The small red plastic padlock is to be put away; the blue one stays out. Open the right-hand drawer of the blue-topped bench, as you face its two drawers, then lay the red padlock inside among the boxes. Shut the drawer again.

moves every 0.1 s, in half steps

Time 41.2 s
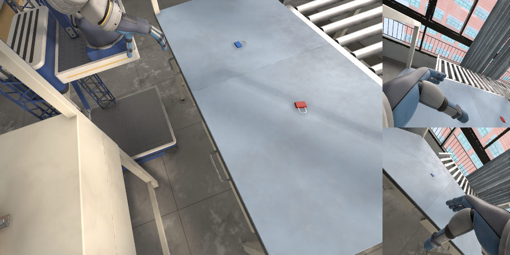C560 R455586367500600500594500535081t513490603i518589604m503590605r489590602e408480405 L493575486558530425422494438080t513510603i518411604m503411605r489410602e415488492

R498498500 L498498500
Rm500499500
Ri498500500m500484499r500491501
Ri496500500m500463488r500464495
Ri496500500m501454468r502447472
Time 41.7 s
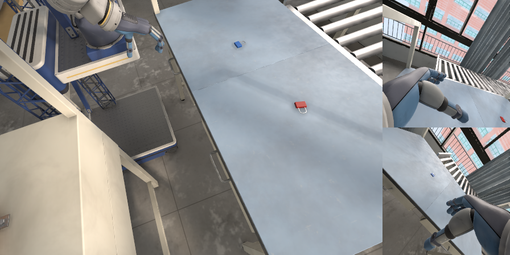C560 R455586367500600500594500535072t513490603i515589604m503560598r489563601e408480405 L493575486558530424422494438080t513510603i518411604m503411605r489410602e415488492

Rm502466464r502458456
Rm501486474r502483465
Rr501497483
Rm500499494r500499494
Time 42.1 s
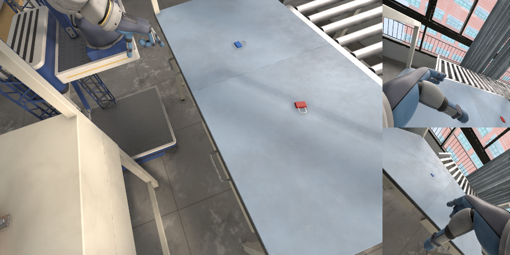C560 R455586367500600500594500535061t513489603i513588604m505537566r492533559e408480405 L493575486558530424422494438080t513510603i518411604m503411605r489410602e415488492

Rt500501500i499498500r500500495
R501502494500504500500t500511501i499488501
R505506483502510498500t500516501i500488501
R515516464504520499500t500514501i500490500
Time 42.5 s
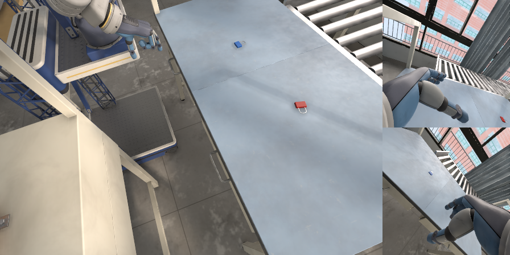C560 R456587365500600501595499530041t513502605i513575606m505536563r492534555e409480403 L493575486558530424422494438080t513510603i518411604m503411605r489410602e415488492

R525524444506532499500t500502500i500502499
R535532427508544500500t500512500i500490500m500500498r500500499
R541536416510552500500t500504500i500497500m500500499r500500501
R541538416512556500500t500502500i500497500r500500501
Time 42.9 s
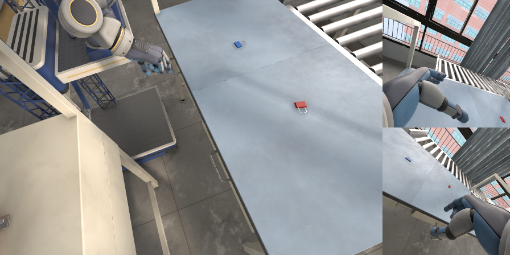C560 R465595349501600508600499497031t513510605i513570606m505536562r492534555e417485392 L493575486558530424422494438080t513510603i518411604m503411605r489410602e415488492

R540536418512558500500t501512498i501488498m500500499r500500499
R538536422510558500500t500499500i500500499m500500501r500500499
R537534428510558500500i500504500r501500500
R534532431512558500500r500500501
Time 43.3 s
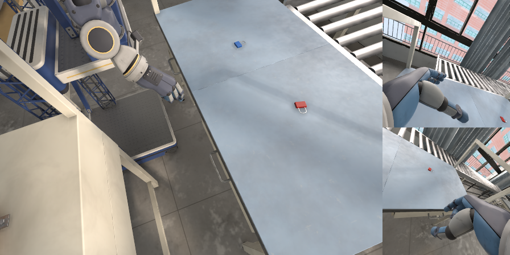C560 R474603334506599516589502455030t513510605i513569605m505536562r492534555e426492382 L493575486558530425422494438080t513510603i518411604m503411605r489410602e415488492

R533530435512558502500
R530530441512558502500
R527528446512558502500
R526526452510556500500
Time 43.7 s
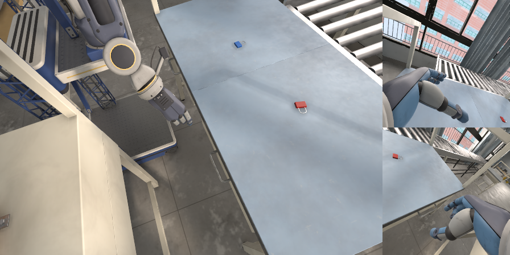C560 R481610321512597522563510423033t513509605i513571605m505536563r492534556e435498376 L493575486558530425422494438080t513510603i518411604m503411605r489410602e415488492

R523524458510556500500
R519524463511556498500
R518524469509558496500e523524486
R520534473509558494500e526530483
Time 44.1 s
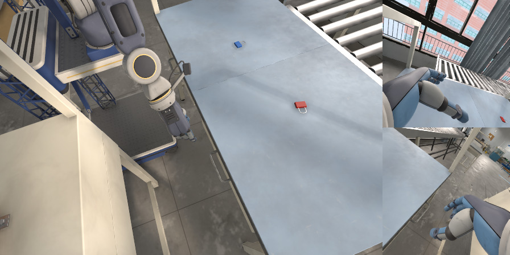C560 R486616314523595522526516405033t513509605i513571605m505536563r492534556e441504373 L493575486558530425422494438080t513510603i518411604m503411605r489410602e415488492

R520548471510556492500
R522572472511556488500
R522592472507556485500
R521608474505550483500
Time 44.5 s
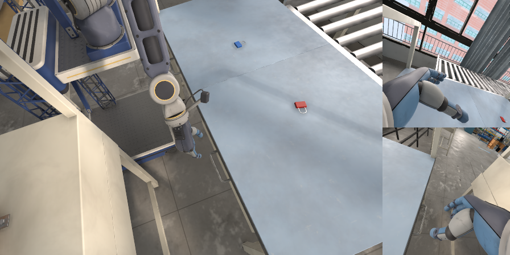C560 R491633308539591516487522403033t513509605i513571605m505536563r492534556e456518372 L494575486558530425422494438080t513510603i518411604m503411605r489410602e415488492

R517616477506544481500
R512614482506540481500e562618494
R511604488506536481500e544604494
R508578491503530484500e527580495
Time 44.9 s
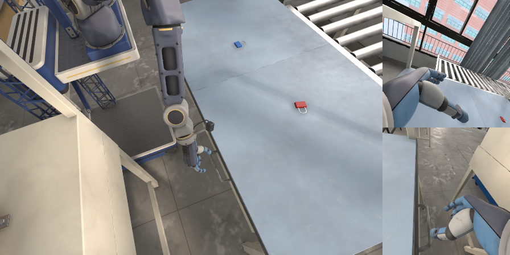C560 R495657304555583507464531412033t513509605i513571605m505536563r492534556e470542371 L493575486558530425422494438080t513510603i518411604m503411605r489410602e415488492

R505550495502520488500e516554499
R500526498502510492500e508530500
R498510500500504498500
hold
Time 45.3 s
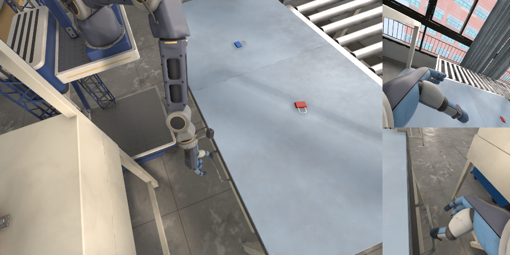C560 R495662303558581503459533415033t513509605i513571605m505536563r492534556e472550371 L493575486558530425422494438080t513510603i518411604m503411605r489410602e415488492

hold
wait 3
R496494499
hold
hold
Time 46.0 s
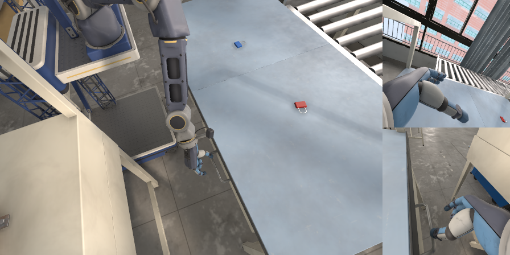C560 R495661303558581503459533415033t513509605i513571605m505536563r492534556e472549371 L493575486558530425422494438080t513510603i518411604m503411605r489410602e415488492

R500500502t500502500i500499500
R504510501t500506500i500495500
R512522500
R522538500i500495500
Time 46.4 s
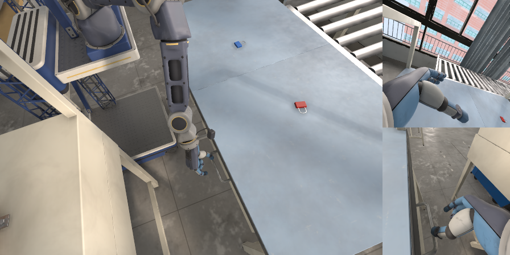C560 R496664303558581503459533415026t513513605i513567605m505536563r492534556e473552371 L493575486558530425422494438080t513510603i518411604m503411605r489410602e415488492

R529548499t500504500i500495500
R524542501t500504500i500495500
R518530500t500504500i500495500
R508514500t500505500i500495500e507524505
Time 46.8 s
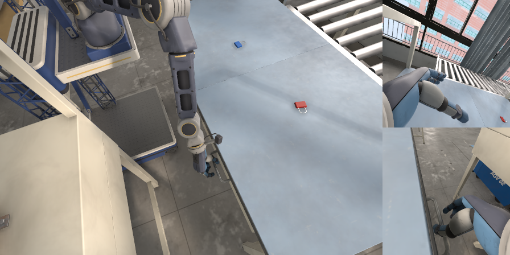C560 R502673303558581503459533415019t513517605i513561605m505536563r492534556e474561371 L493575486558530425422494438080t513510603i518411604m503411605r489410602e415488492

Rt500505500i500495500
Rt500505500i500495500
Rt500505500i500495500
Rt500505500i500495500
